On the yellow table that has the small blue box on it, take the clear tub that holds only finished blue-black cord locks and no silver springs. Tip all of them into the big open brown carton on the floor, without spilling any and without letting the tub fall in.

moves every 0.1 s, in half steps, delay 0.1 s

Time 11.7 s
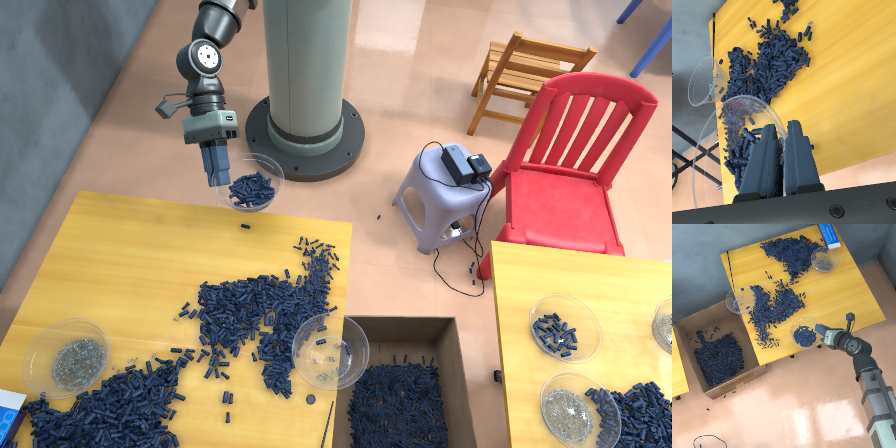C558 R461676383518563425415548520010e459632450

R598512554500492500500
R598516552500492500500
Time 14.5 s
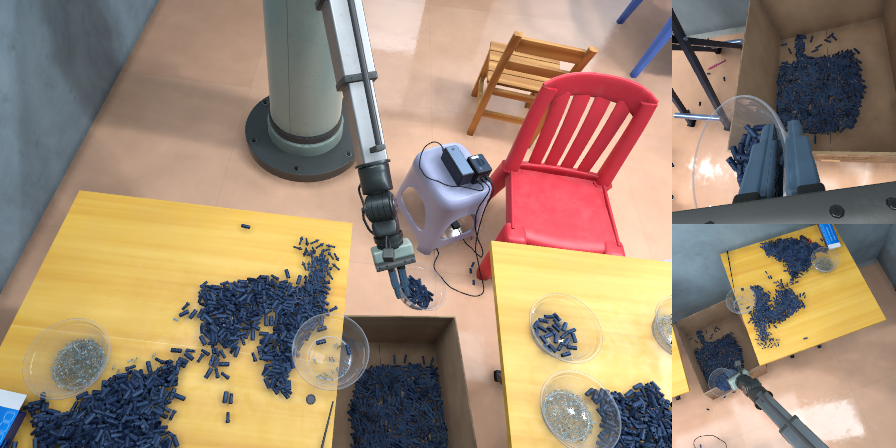C558 R558758352530571436405518476010e535703409

R502544425495492514500
R501536440497494511500
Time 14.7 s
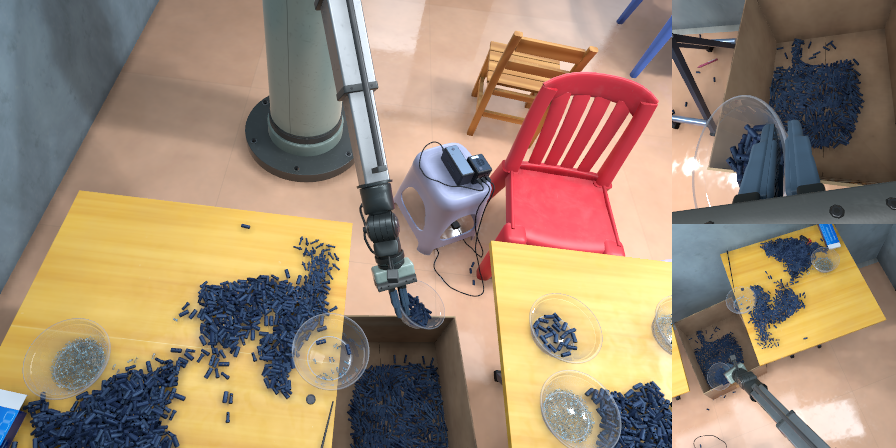C558 R558763344528571435405512472010e536708401

R502524458498496509500
R502512477
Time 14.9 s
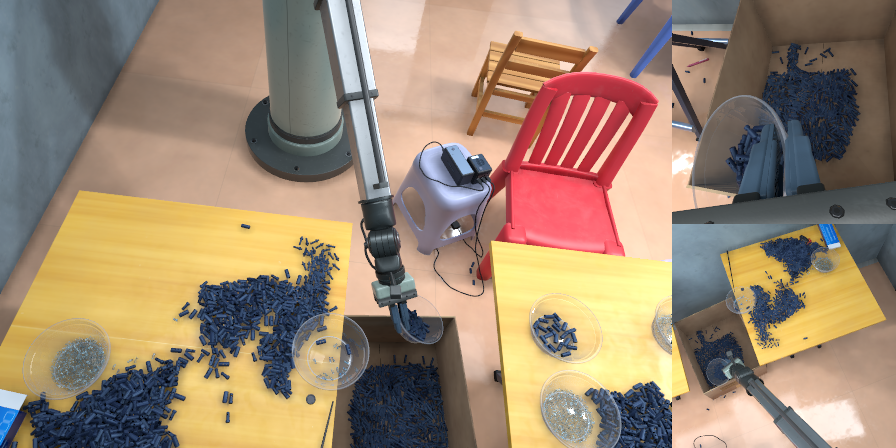C558 R558765340527571435405510471010e537711396

R500504494
hold
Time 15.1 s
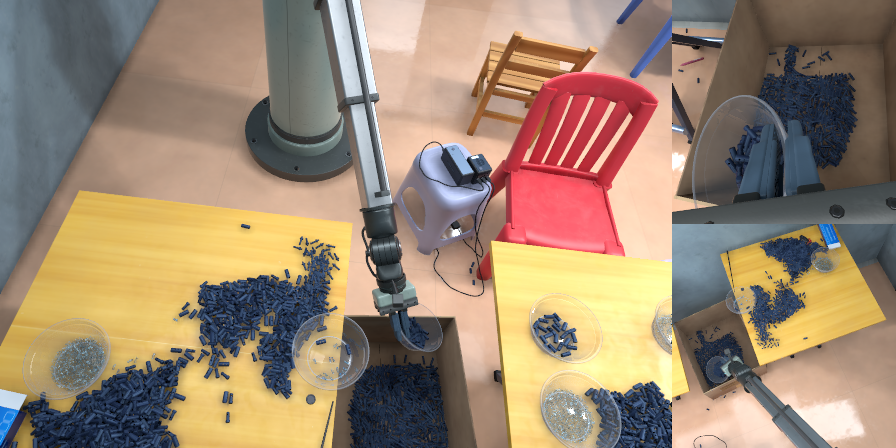C558 R558766338526572435405508471010e537711395

hold
R500498500
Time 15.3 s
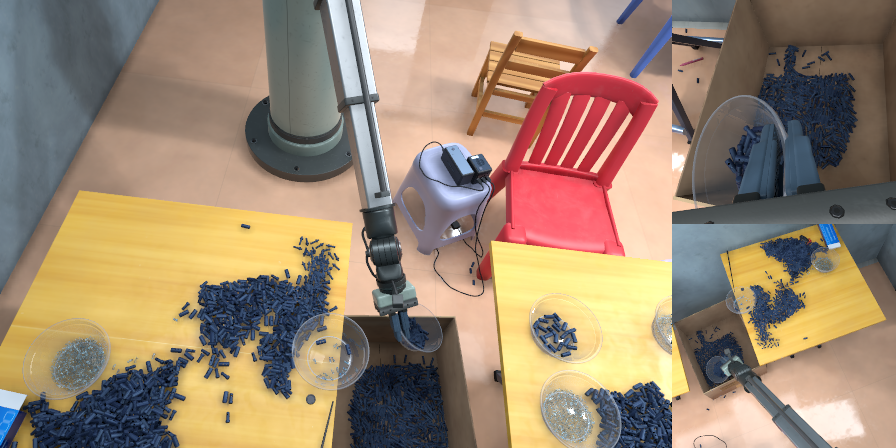C558 R558767338526572435405508471010e537711395

hold
R502494493499496504500
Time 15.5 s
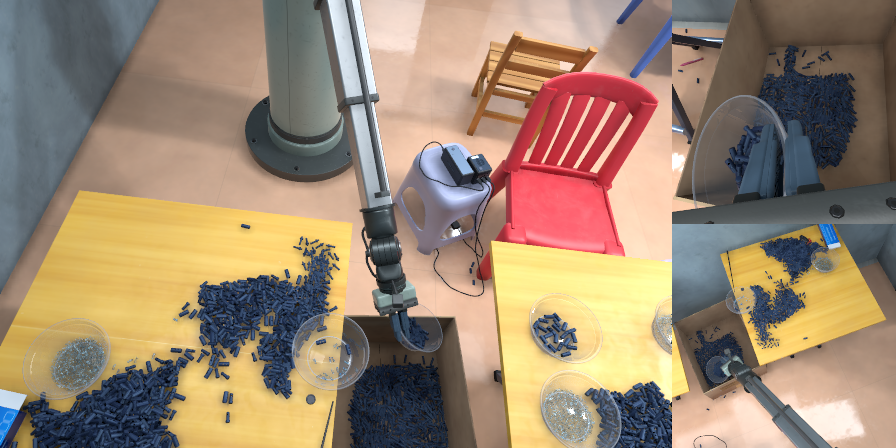C558 R558766338526572435405508471010e537711395

R506486482497490511500
R508476465492484518500
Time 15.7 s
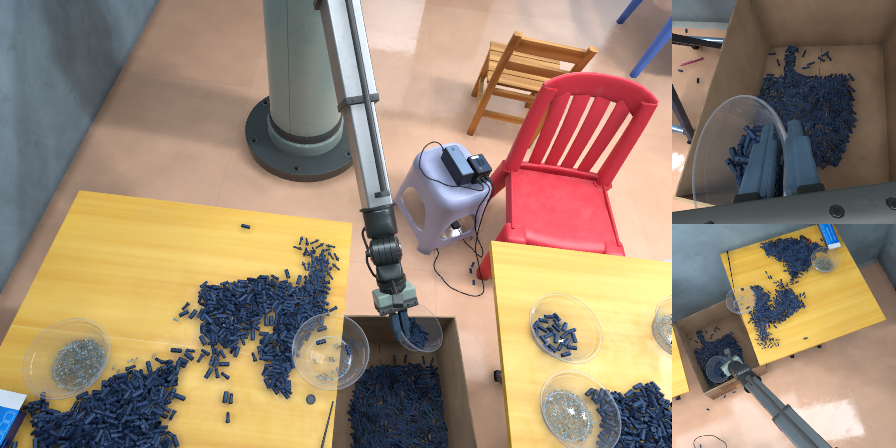C558 R558766337526572435405506469010e538710393

R507466453490482525500
R500460442487480530500
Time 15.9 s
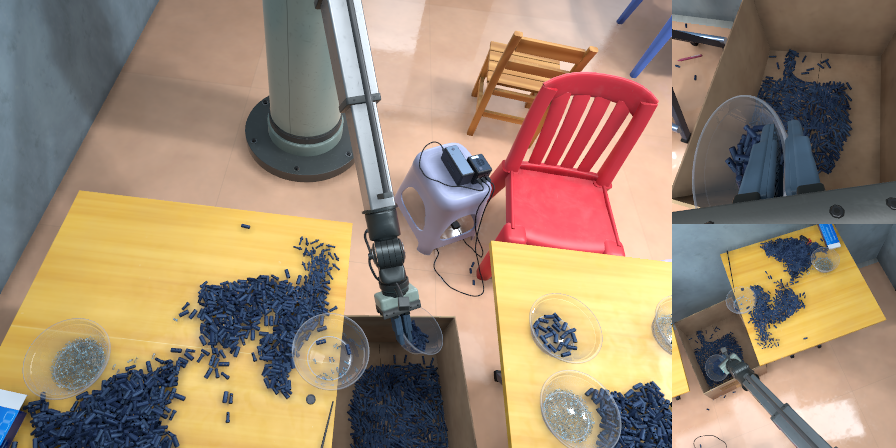C558 R559761331523572435408494461010e540707389

R492458436487480530500
R489456431485482529500
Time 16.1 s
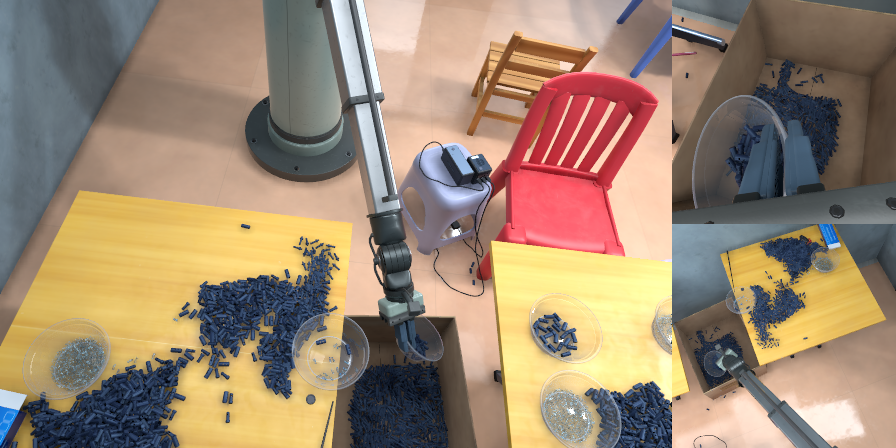C558 R558758326521572433411485456010e541703384

R487460433483482529500
R494466442480480528500
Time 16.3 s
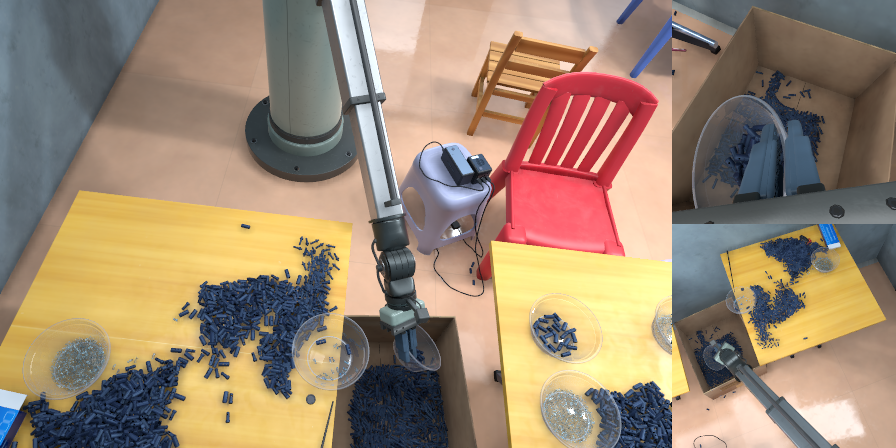C558 R557753317517569430418470451010e541701379

R505474453480478526500
R513484470481476523500
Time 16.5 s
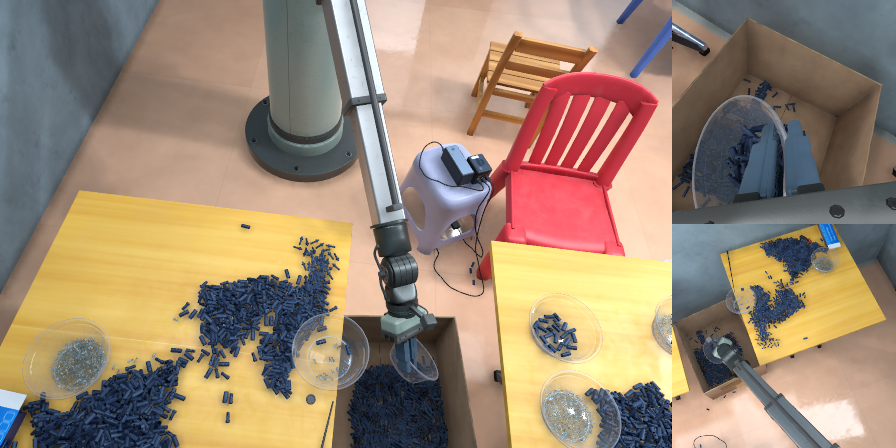C558 R556750313516567427424461448010e542700375

R519488479481474523500
R521492486481474521500
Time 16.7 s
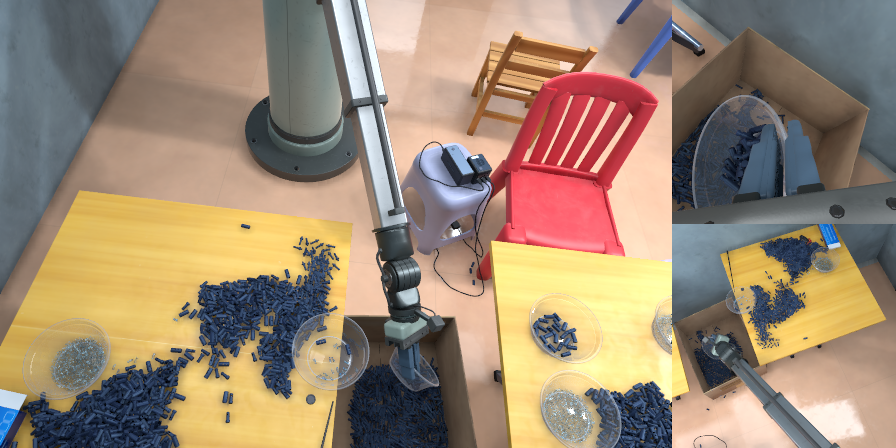C558 R558749310517563424433451444010e543701374

R522494490478476520500
R522498497476476519500
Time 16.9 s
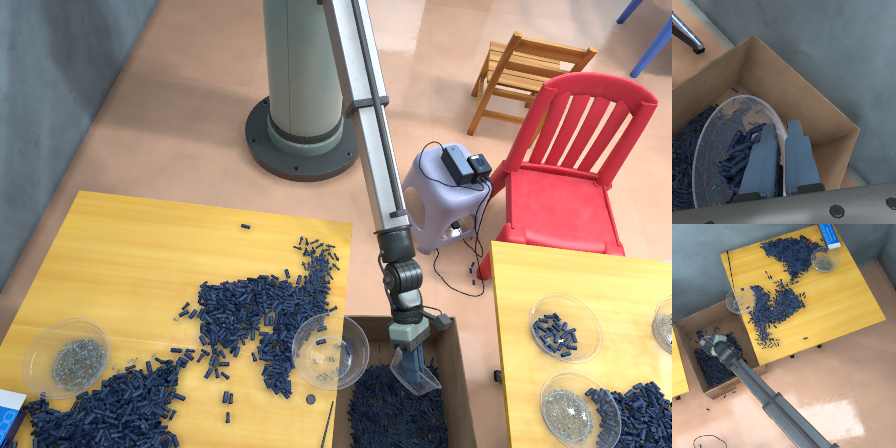C558 R560748308520559422443442442010e543703375

R521502503476476519500
R517504508474478519500
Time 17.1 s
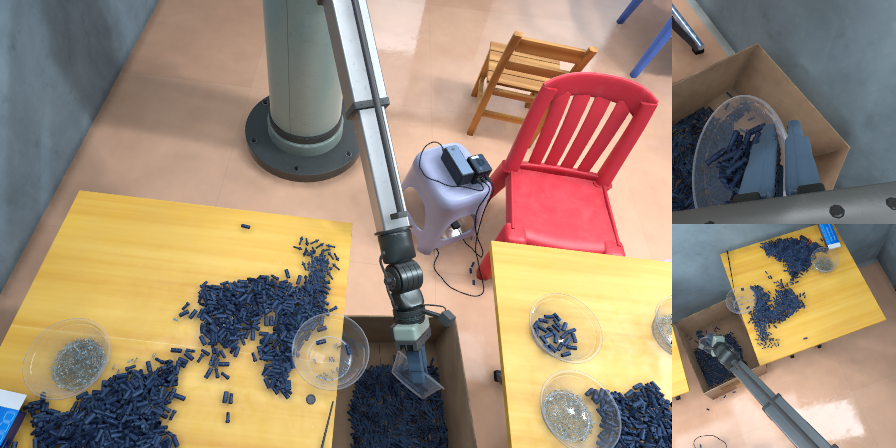C558 R563748308524552418456430443010e544706376

R514508513474482519500
R509512518469484518500
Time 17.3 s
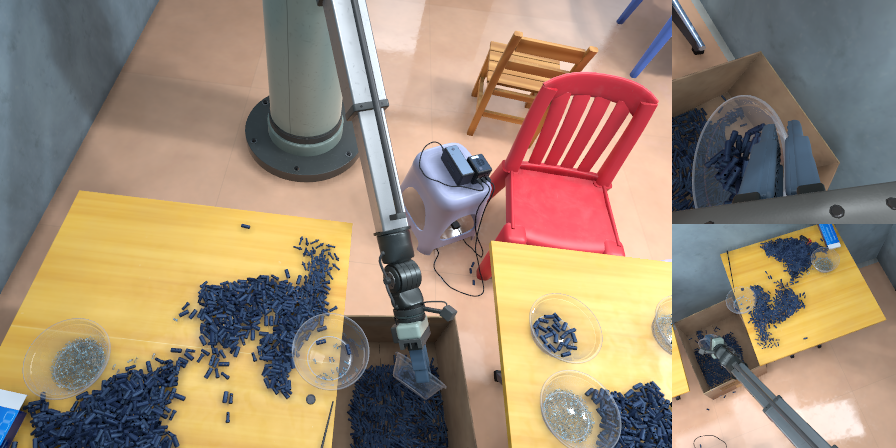C558 R565749310526546415465422448010e544710379

R505512521468486519500
R505514521468488519500
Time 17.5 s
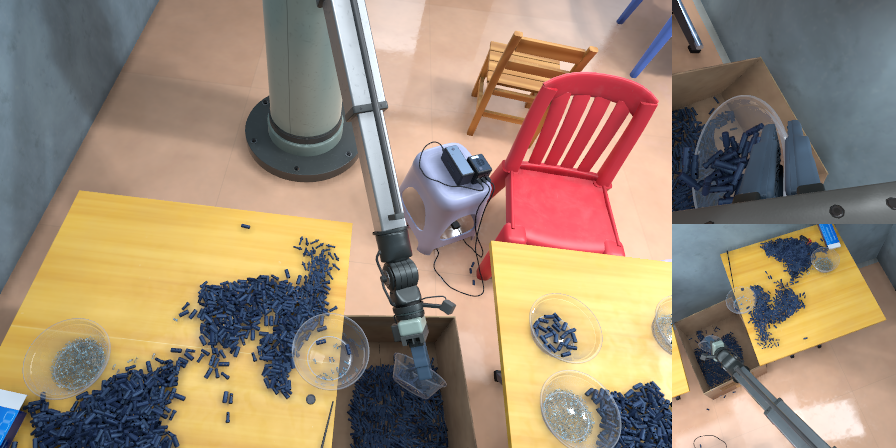C558 R566750312528537411474414456010e543715383

R506514523468490519500
R504514526467490517500
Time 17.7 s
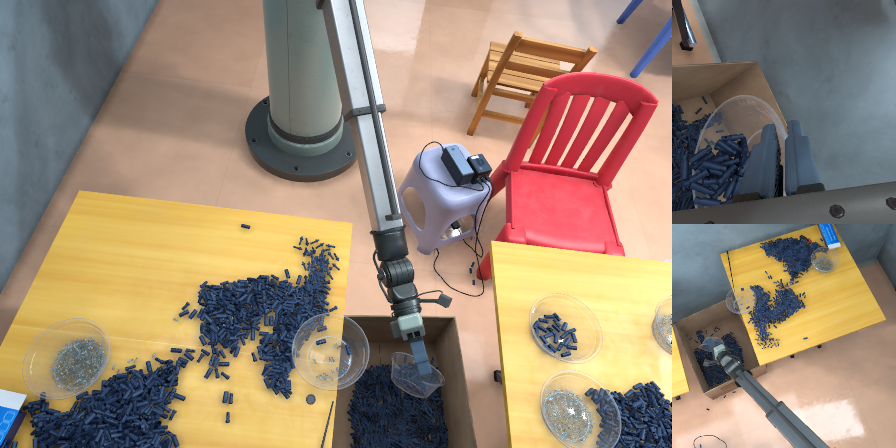C558 R566752314529528409481408466010e543721387

R505516528467490517500
R507516529465490515500
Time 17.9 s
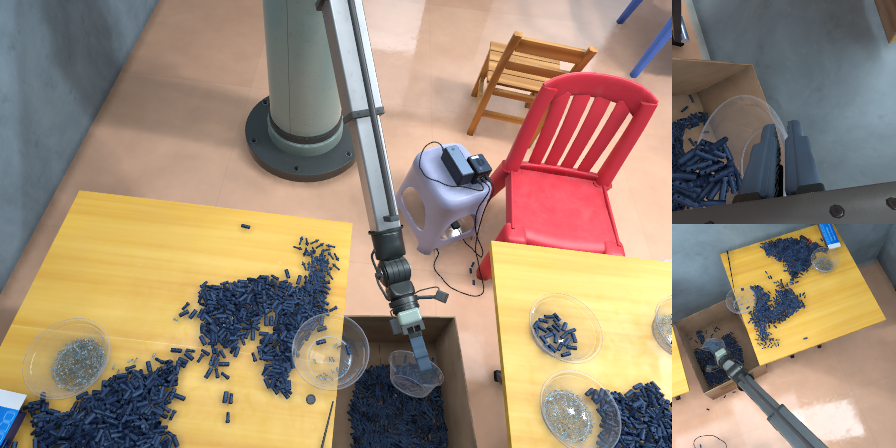C558 R567753317531519407488404476010e543727390

R510516531467490515500
R509512527472492511500
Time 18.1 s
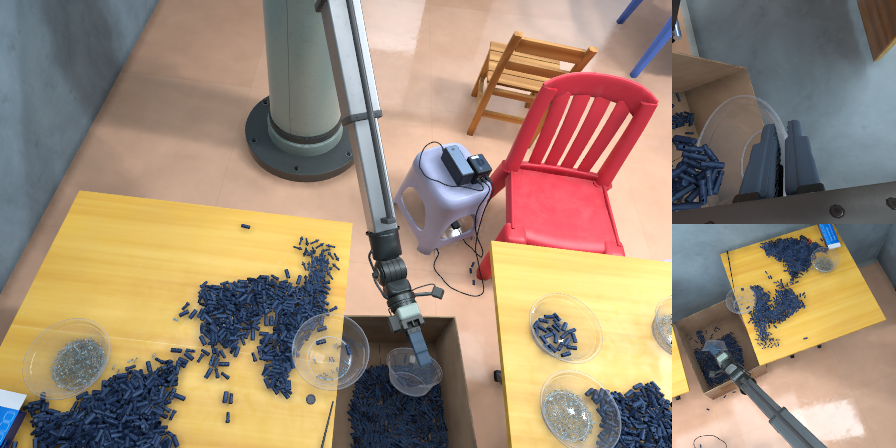C558 R568755321534509406495401489010e543734393

R505510521478494510500
R503506514485496506500
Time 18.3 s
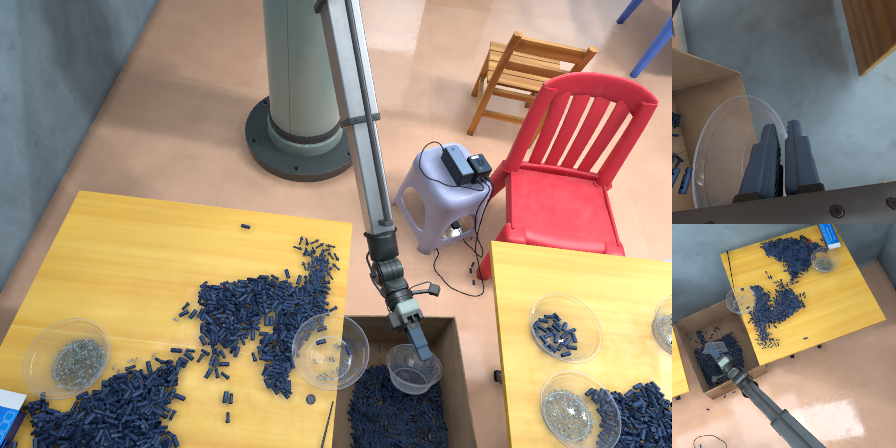C558 R568756323536502407499400497010e542739395

R501504506
hold
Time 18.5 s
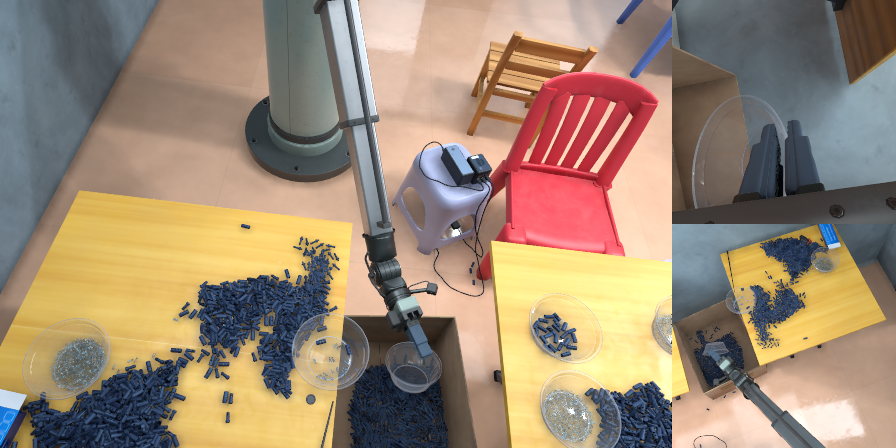C558 R569756324536500407500400500010e542740396

hold
hold
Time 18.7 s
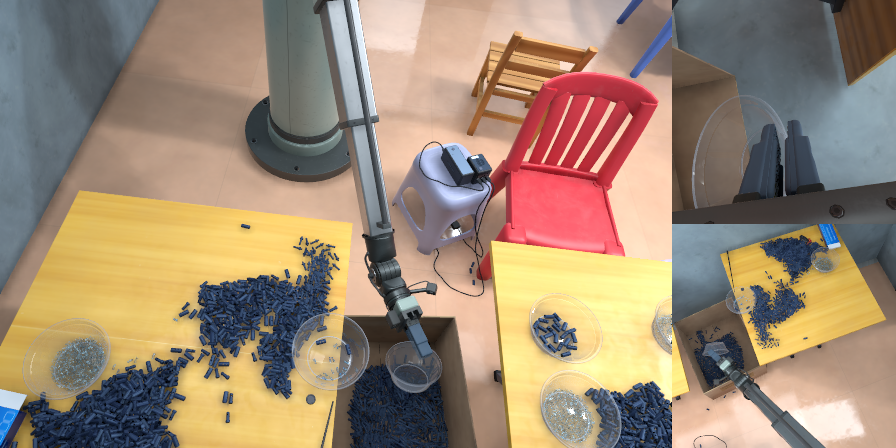C558 R569756324536500407500400500010e542740396

R495484514508502498500
R487466532515504494500
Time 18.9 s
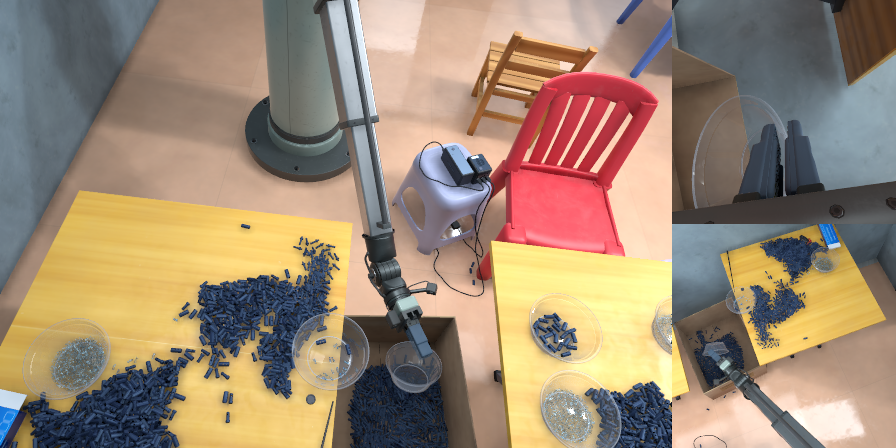C558 R568755325536502407499400498010e542738397

R482448552522506490500
R477438566528508489500
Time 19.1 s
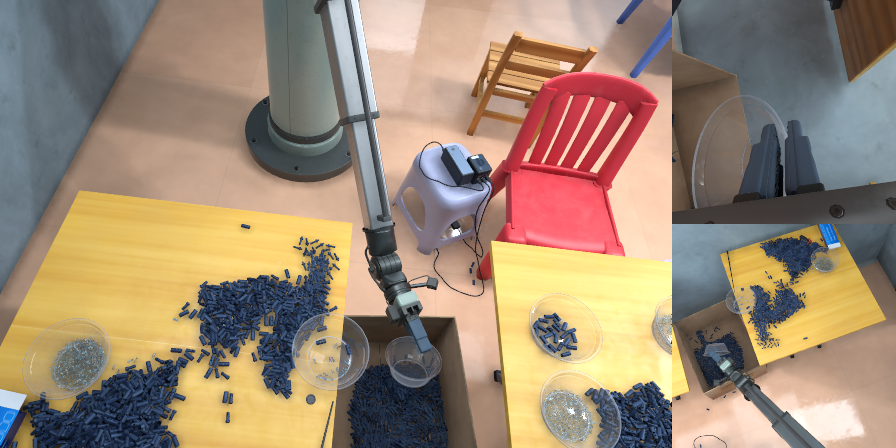C558 R567752328535506406496400493010e541730402

R474428575531510486500
R472428575531510484500
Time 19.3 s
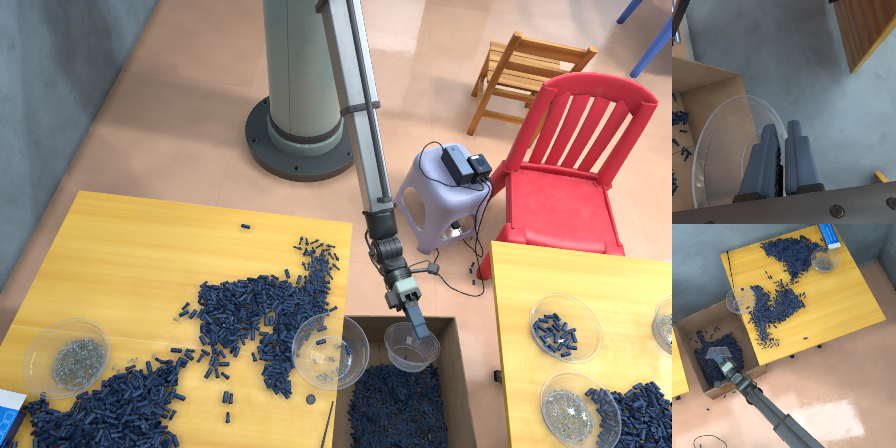C558 R564742338531517406489403479010e540718410

R472428575531510484500
R472428575531510484500
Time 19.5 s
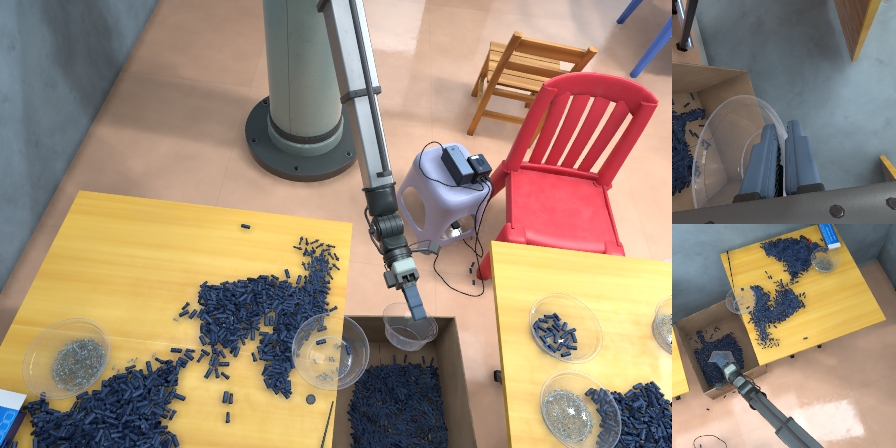C558 R562737344530523407484406471010e538706418

R470424578533510483500
R468428576532510481500
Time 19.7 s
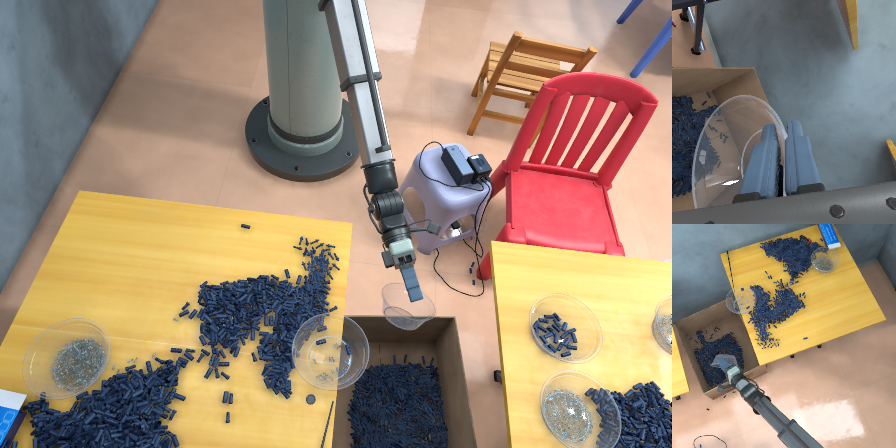C558 R558727354528535410475412459010e536693426

R465426575532512480500
R462430571530512480500
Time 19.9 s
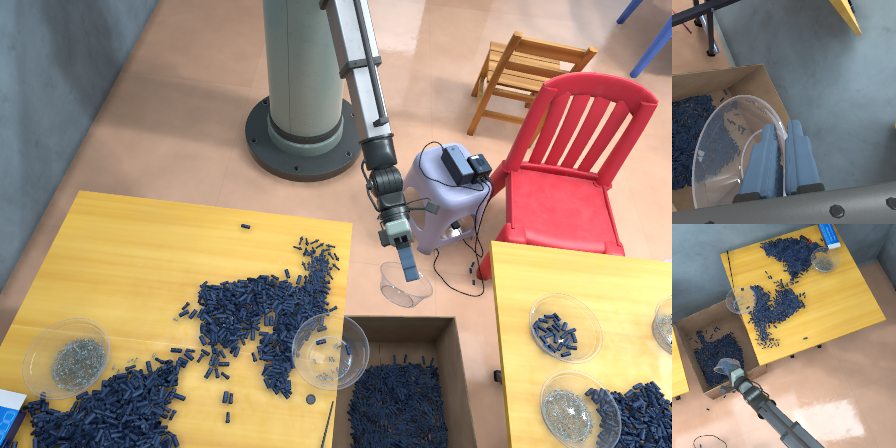C558 R555721361527541413469418452010e532681432

R461432568530514480500
R458436564530514480500
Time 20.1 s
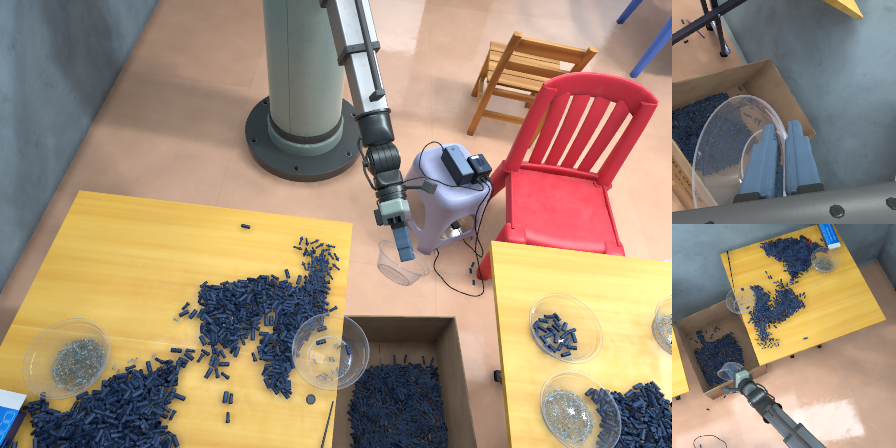C558 R550712370526550418458429443010e529670438

R456438563530514478500
R455440557528514479500
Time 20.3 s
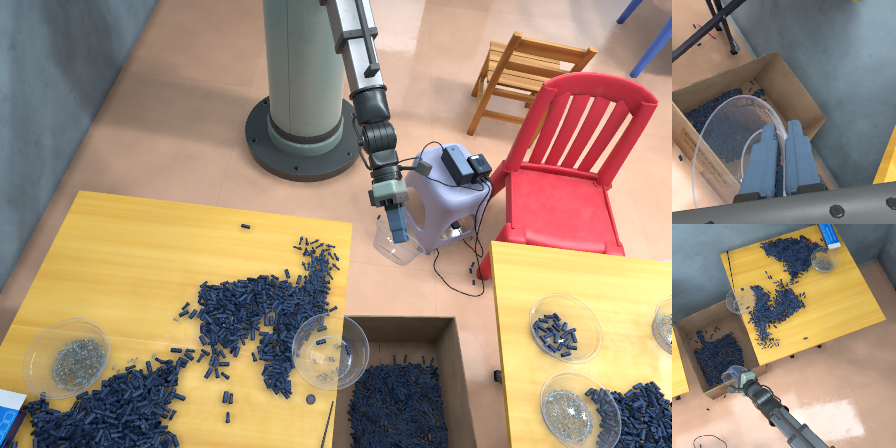C558 R546705377526557422450439439010e525660443

R449442552525516477500
R447446544525518477500
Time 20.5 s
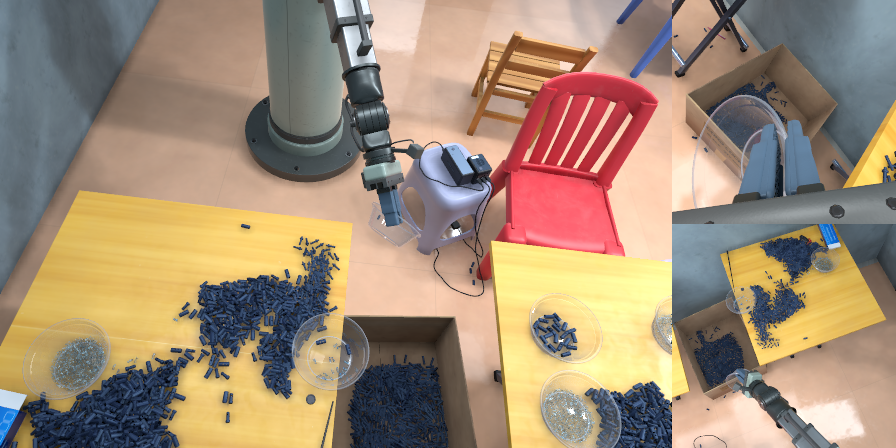C558 R541698383527562426441450436010e519652447

R443450537523520476500
R440452534523520476500
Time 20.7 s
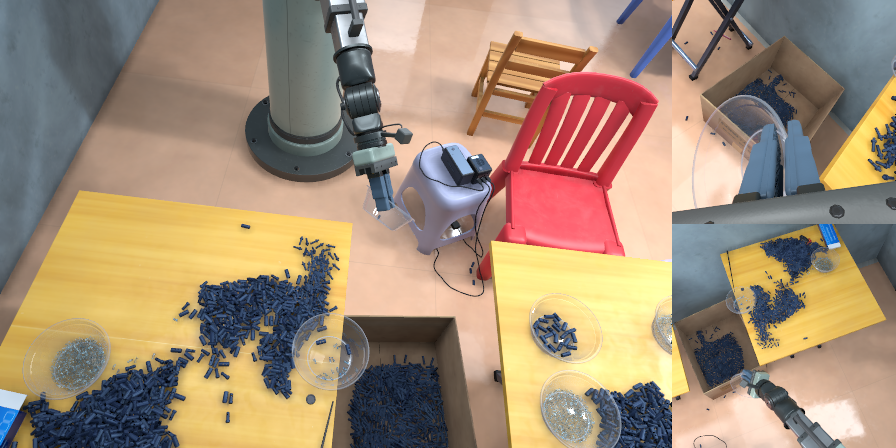C558 R536694387528565429435459436010e514645450

R436456524523520476500
R431460520521522476500
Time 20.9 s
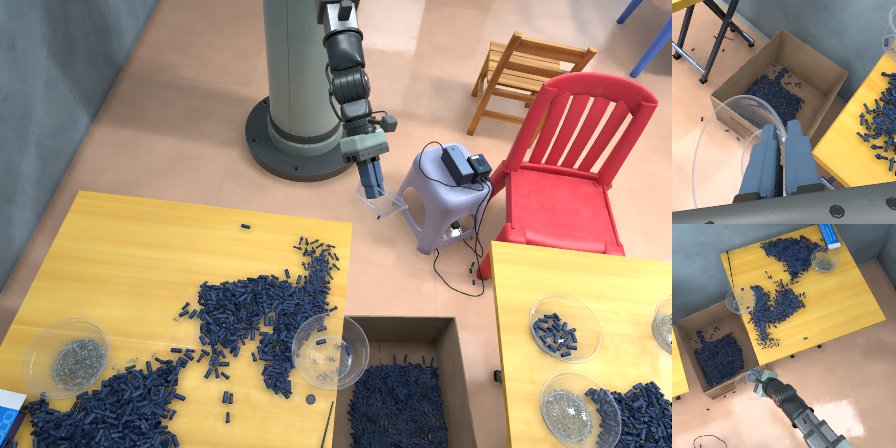C558 R530689390529568433427470439010e508639452

R429464512518524475500
R427466506518524473500
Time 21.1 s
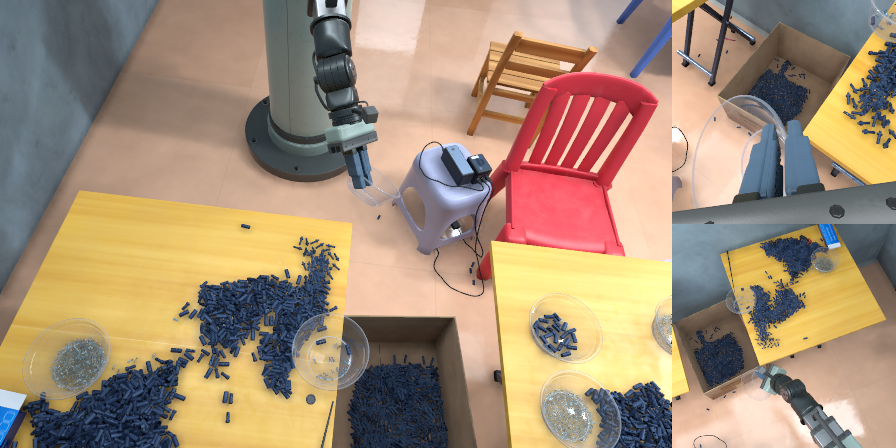C558 R520684393530571436418485445010e501635453

R425468496516522473500
R421472491514522476500
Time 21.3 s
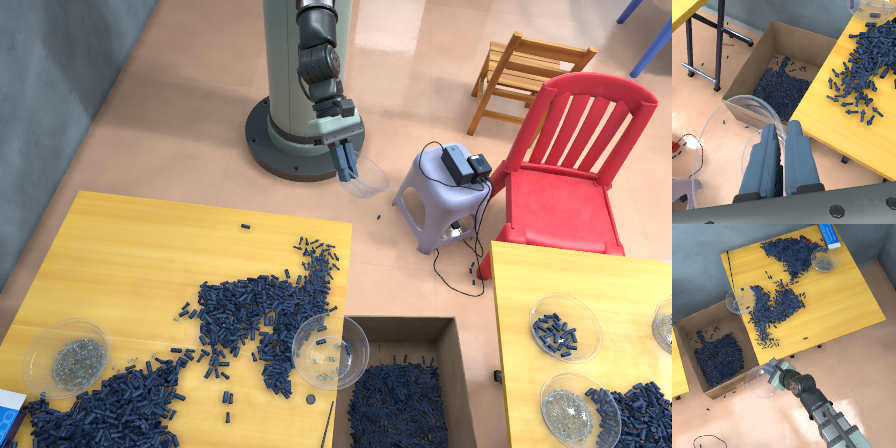C558 R512680393532571438412498452010e493631452

R417476484514524474500
R415478480512526474500
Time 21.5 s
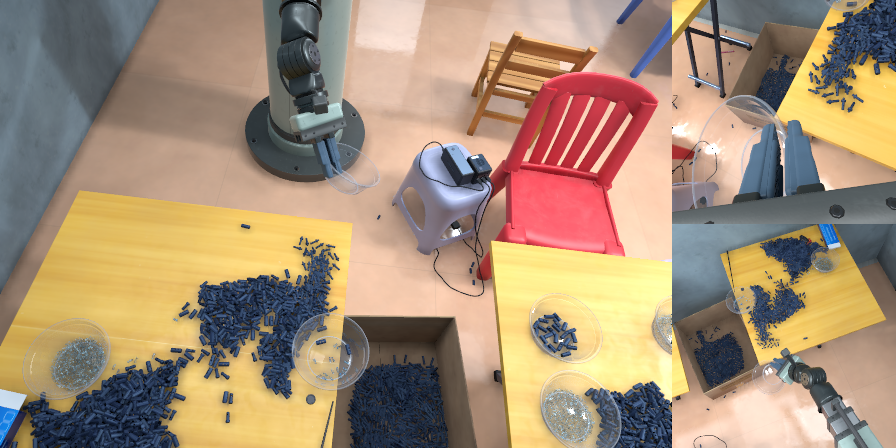C558 R506678392533571438410505457010e485629451

R406480472512526472500
R407484468510526473500
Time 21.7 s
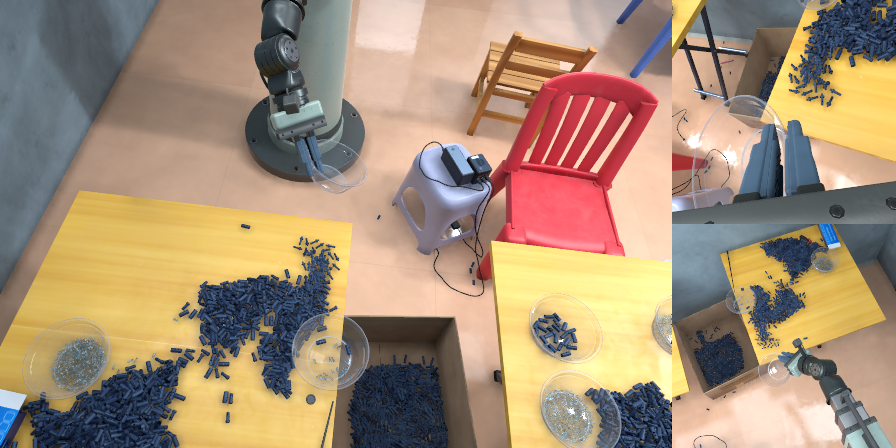C558 R494675389535570438407520469010e476628448

R399488461508526473500
R397492458506526476500
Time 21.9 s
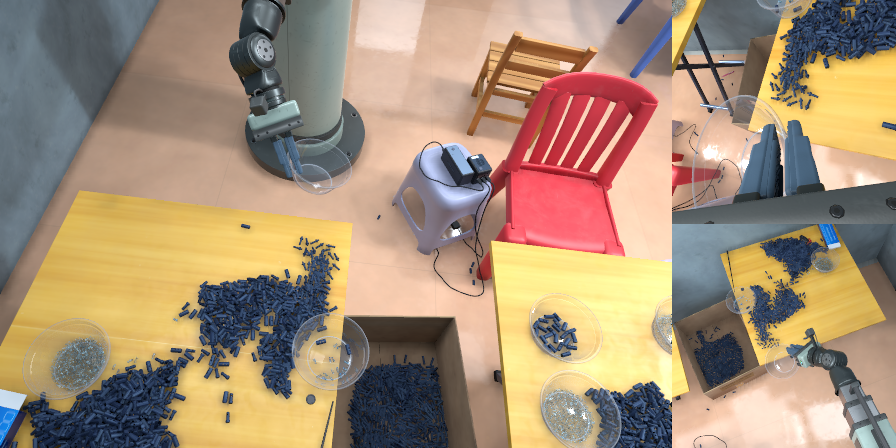C558 R486674386536569437407528477010e466628445

R398496456505526480500
R396498454504526483500
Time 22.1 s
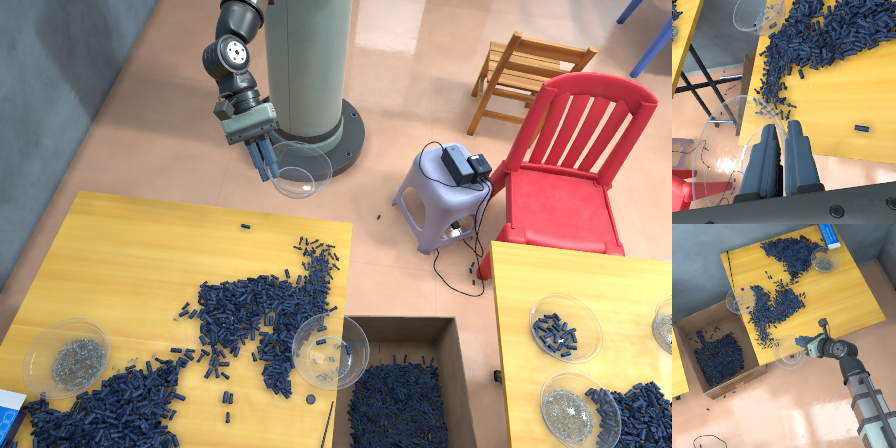C558 R472673381536566434408538488010e457629441

R396500454502524485500
R393502453501522487500
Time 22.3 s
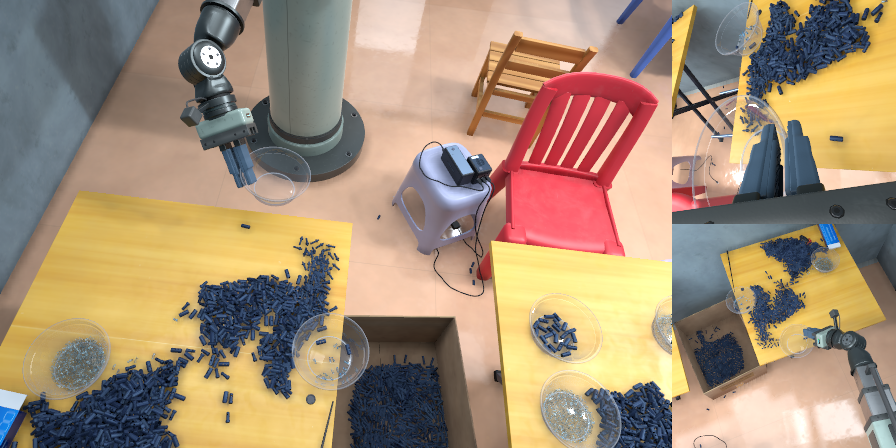C558 R460673376534565432410544497010e448630438

R393506453502522491500
R393508451500522494500
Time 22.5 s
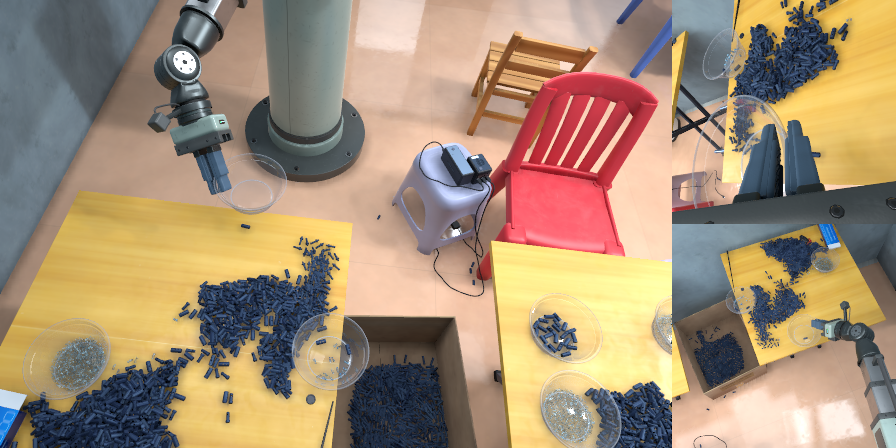C558 R449674371531564430412547504010e440631434

R395510452499520496500
R396514454500518498500
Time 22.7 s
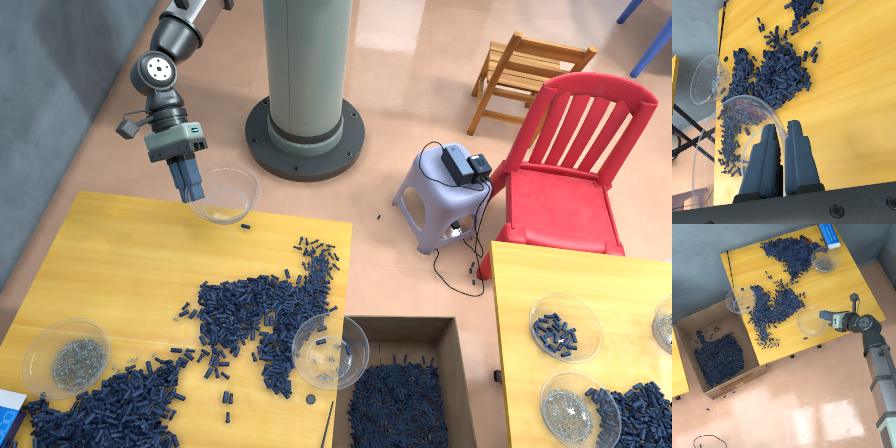C558 R440675367528563428413548509010e431632430

R396518454500520500500
R396522454500520500500
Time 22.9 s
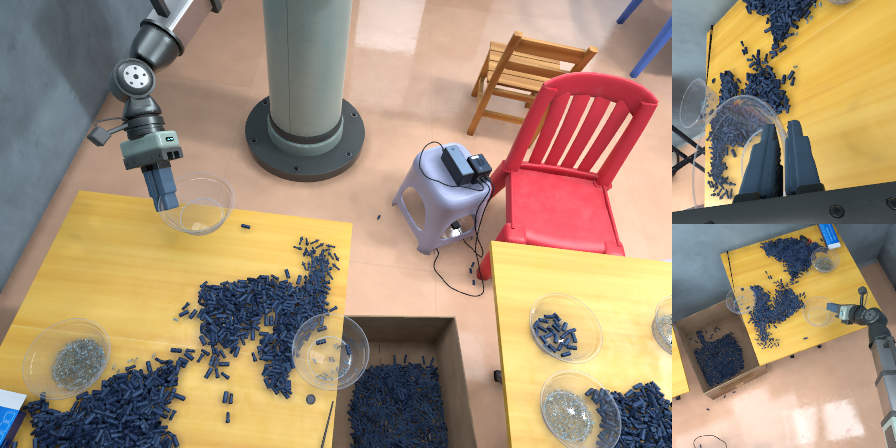C558 R426677361522563426414549517010e424634426

R398526454500518500500
R398530456500516502500
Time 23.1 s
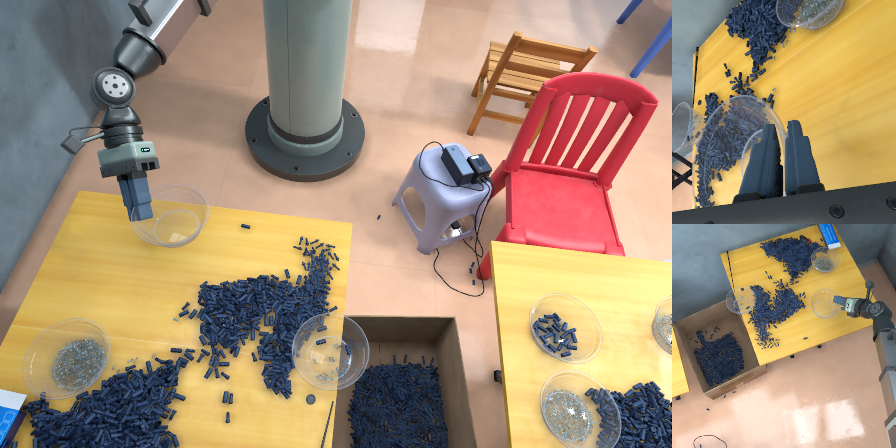C558 R417679358518563425416549521010e416637421

R410536461499516502500
R422540468499514502500
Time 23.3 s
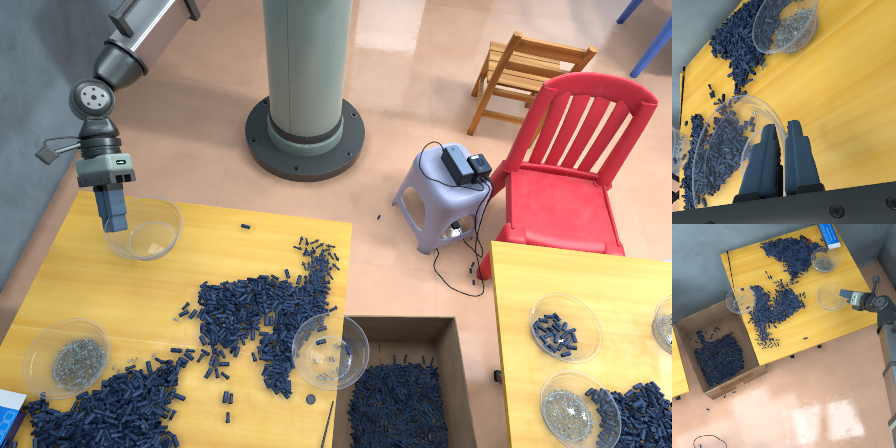C558 R406682353514563424417549526010e409640417

R444546475500510502500
R461550483500506500500
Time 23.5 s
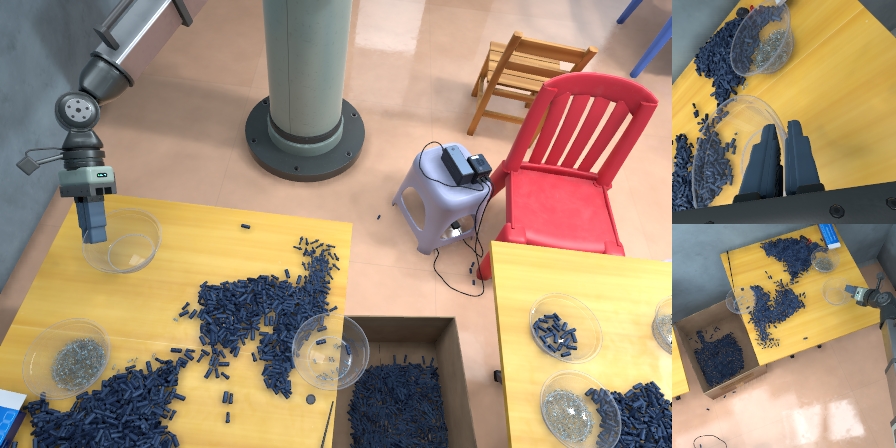C558 R399687350510563423418549529010e405645415

R480550493500504500500
R496544499
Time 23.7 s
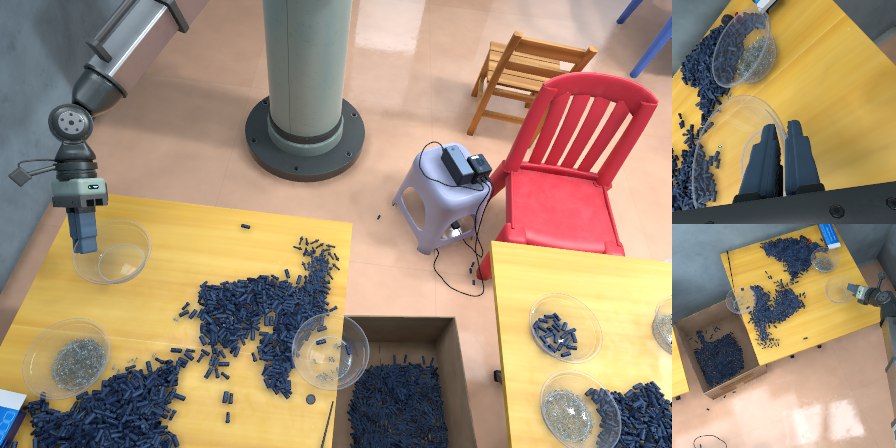C558 R395692349508563423418549531010e402650414

R504534501
R504526501
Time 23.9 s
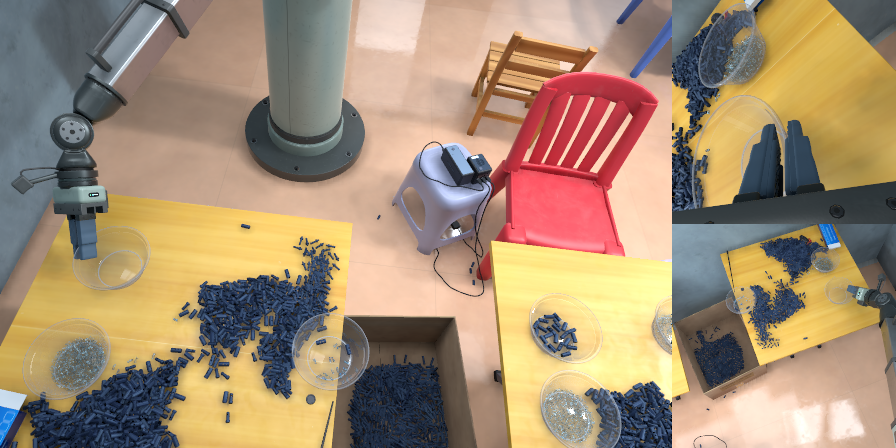C558 R395698349508563423418549531010e403653414

R502514501
hold
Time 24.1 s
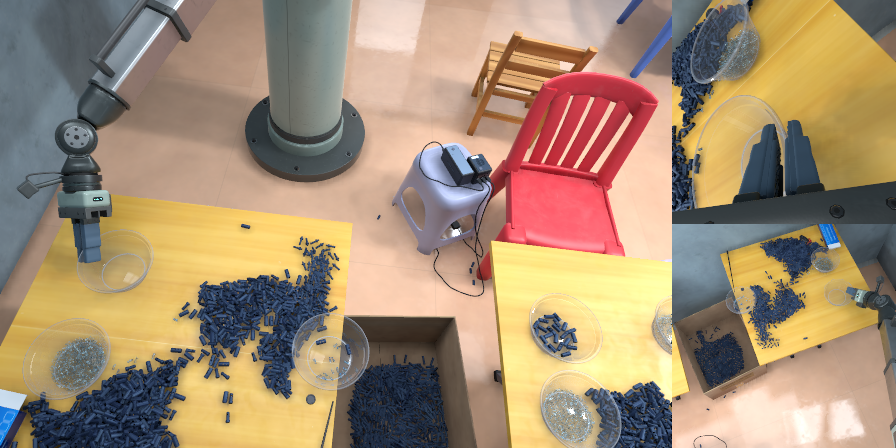C558 R395699349508563423418548531010e403655414

hold
hold
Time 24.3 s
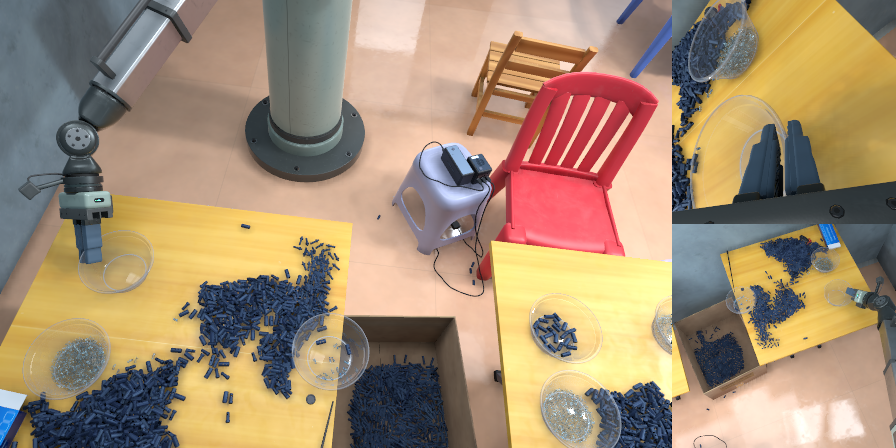C558 R396699349508563423418549532010e403655414

R500500500500498500517
hold
R500500500500500500500
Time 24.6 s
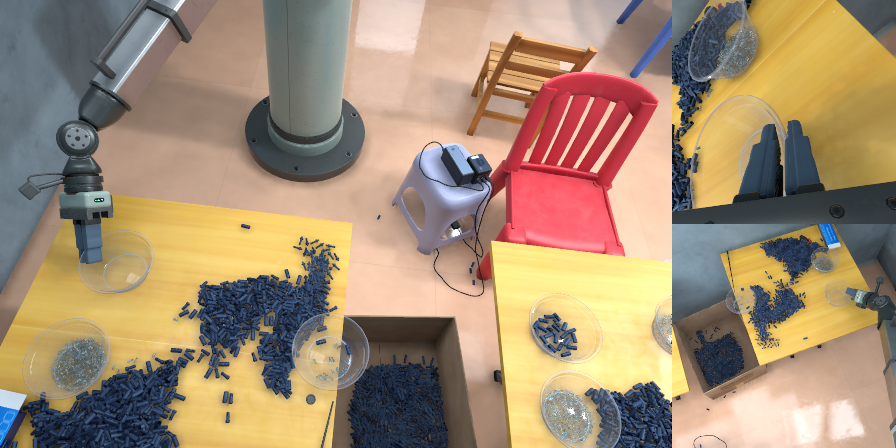C558 R395699349508563423418549531010e403655414

hold
hold
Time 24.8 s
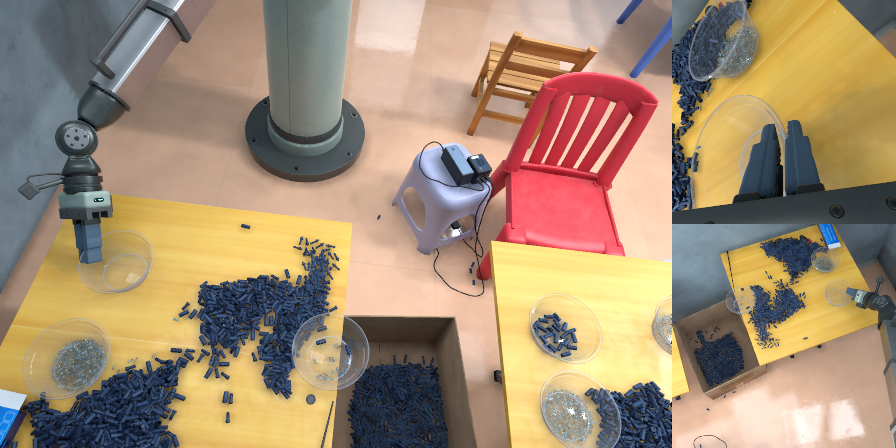C558 R396699349508563423418549531016e403655414

hold
hold
